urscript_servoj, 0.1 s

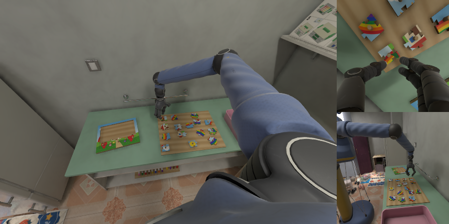R joints 84 43 -112 79 -63 0 7, 834 -396 74, 1 0 -100, -51 86 0, 32, tips 0 -28 177, 15 26 178, -15 26 178. Torso joints 825. Base. Head -31 45. Camera 128 -50 902, 60 -36 -71, -51 -86 0
servoj([1.4635, 0.7476, -1.9585, 1.3828, -1.0980, -0.0067, 0.1191])
rq_move(202)
set_thumb([0.000, -0.028, 0.177])
set_index([0.015, 0.026, 0.178])
set_middle([-0.015, 0.026, 0.178])
set_torso([0.825])
set_base([0.000, 0.000, 0.0000])
set_head([-0.5370, 0.7862])

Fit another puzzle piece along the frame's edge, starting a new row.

servoj([1.4526, 0.7596, -1.9622, 1.3613, -1.0860, -0.0044, 0.0881])
set_thumb([0.000, -0.028, 0.176])
set_index([0.015, 0.027, 0.178])
set_middle([-0.015, 0.027, 0.178])
